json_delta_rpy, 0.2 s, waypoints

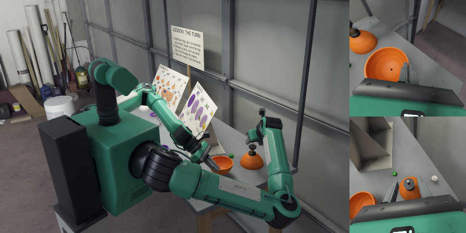R 671 -194 133, 36 60 -72, 86 -51 1, 50. L 448 -155 77, 31 -65 -69, -93 -34 -11, 3. Base. Camera -428 -896 871, 60 68 -42, 73 -68 -7

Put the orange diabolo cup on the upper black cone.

{"right": {"position": {"x": -18.9, "y": -4.0, "z": 34.0}, "rotation": {"roll": -2.7, "pitch": 1.7, "yaw": 0.5}}, "left": {"position": {"x": 16.7, "y": -5.6, "z": 30.7}, "rotation": {"roll": 0.2, "pitch": -0.5, "yaw": 0.8}, "grip": 0.00}, "base": {"forward": -0.1, "left": -0.1, "turn_left": 0.0}}
